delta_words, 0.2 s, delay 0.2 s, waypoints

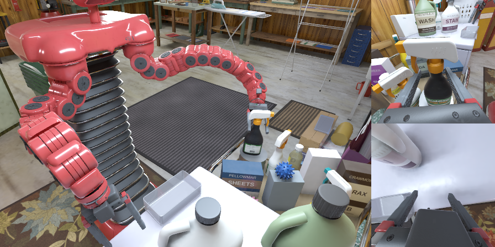R -150 561 329, 33 94 -8, -85 26 -46, 80. L 312 592 818, -15 35 -93, -99 1 16, 63. Camera 1542, 0 56 83, 100 0 0

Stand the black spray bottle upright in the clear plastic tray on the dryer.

R right 0 tipleft 1 L left 7 up 1 away 3 ccw 2 close 20
